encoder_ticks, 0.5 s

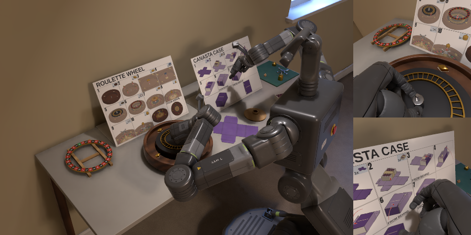R joints 125 54 -104 134 -115 101 -30, 458 -236 983, 42 20 -89, 42 -91 -1, 24, tips 16 19 125, 15 74 126, 6 43 74, -10 40 66, -22 39 60. L joints 65 51 -63 135 -149 102 -60, 465 187 864, 30 -30 -91, -71 -70 0, 6, tips 15 -30 124, 16 -58 125, 7 -45 63, -10 -42 56, -22 -42 51. Torso joints 203. Base. Camera -211 1104 1824, 48 -64 -60, -80 -60 1
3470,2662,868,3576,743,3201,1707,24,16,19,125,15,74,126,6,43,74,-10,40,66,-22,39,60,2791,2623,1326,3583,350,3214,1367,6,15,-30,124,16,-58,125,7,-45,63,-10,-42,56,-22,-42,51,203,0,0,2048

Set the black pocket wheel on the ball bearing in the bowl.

3470,2662,868,3576,743,3200,1707,24,16,19,125,15,74,126,6,43,74,-10,40,66,-21,39,59,2755,2665,1318,3622,275,3163,1401,0,17,-46,119,19,-41,119,7,-45,63,-10,-42,57,-21,-42,51,203,0,0,2048
